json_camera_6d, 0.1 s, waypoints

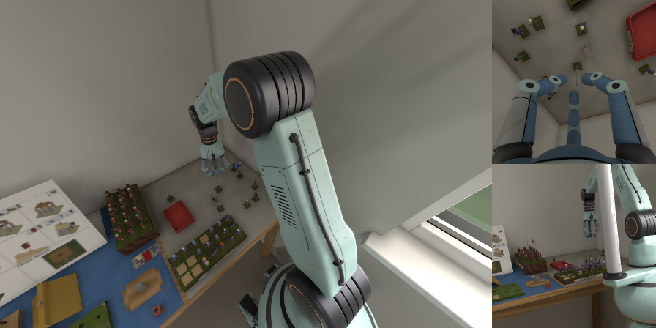R -126 25 705, 5 74 67, -97 -13 22, 26, tips 0 -21 146, 19 10 147, -18 10 147. Base. Head -41 46. Camera 698, 0 -70 -72
{"arm": {"position": [-0.126, 0.025, 0.705], "rotation": [-0.247, 0.659, -0.710, -0.968, -0.128, 0.218], "gripper": 0.026, "thumb": [0.000, -0.021, 0.146], "index": [0.019, 0.010, 0.147], "middle": [-0.018, 0.010, 0.147]}, "base": [0.000, 0.000, 0.000], "head": [-0.713, 0.801]}

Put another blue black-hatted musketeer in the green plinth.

{"arm": {"position": [-0.106, -0.016, 0.747], "rotation": [-0.114, 0.676, -0.728, -0.992, -0.032, 0.126], "gripper": 0.026, "thumb": [0.000, -0.022, 0.147], "index": [0.019, 0.010, 0.146], "middle": [-0.018, 0.011, 0.146]}, "base": [0.000, -0.001, 0.000], "head": [-0.712, 0.801]}
